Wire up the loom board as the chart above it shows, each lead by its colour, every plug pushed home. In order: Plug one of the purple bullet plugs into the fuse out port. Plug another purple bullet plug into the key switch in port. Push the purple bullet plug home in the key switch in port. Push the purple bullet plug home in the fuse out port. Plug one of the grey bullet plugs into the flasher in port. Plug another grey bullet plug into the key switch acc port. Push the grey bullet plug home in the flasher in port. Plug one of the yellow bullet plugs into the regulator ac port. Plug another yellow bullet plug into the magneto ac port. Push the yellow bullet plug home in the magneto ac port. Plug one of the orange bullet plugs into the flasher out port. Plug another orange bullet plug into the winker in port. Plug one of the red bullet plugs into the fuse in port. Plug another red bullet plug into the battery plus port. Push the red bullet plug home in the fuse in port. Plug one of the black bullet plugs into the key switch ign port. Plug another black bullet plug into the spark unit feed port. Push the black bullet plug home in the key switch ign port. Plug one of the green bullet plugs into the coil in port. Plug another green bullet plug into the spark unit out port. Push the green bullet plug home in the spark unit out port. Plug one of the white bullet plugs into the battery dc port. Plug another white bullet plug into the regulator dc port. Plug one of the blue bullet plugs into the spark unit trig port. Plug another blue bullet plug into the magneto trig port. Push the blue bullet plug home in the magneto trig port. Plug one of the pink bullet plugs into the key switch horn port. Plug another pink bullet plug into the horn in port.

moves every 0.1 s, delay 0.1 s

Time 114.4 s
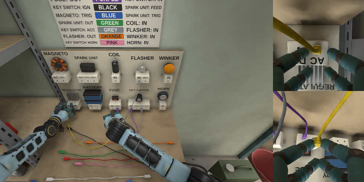C541 R466642355473562574406500466006t518488630i519510630m481506630r481496630e544612270 L394652383501530595400500501029t518522630i519476631m481482631r481518631e397602260 E500541

L495477464484499501500e513526462
L494467453479498501500e500514460
L497456448481498501500e489503461
L503448450487498501500e484495464
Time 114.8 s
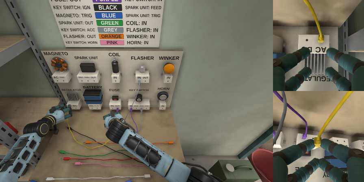C541 R466642356473562574406500466006t518488630i519510630m481506630r481496630e543612270 L394645372502547588400501502024t518520631i519480631m481480631r481520631e401612247 E500541

L508444454493500501500e483491468
L511442458
L512442459498501500500
L513445462498501499500
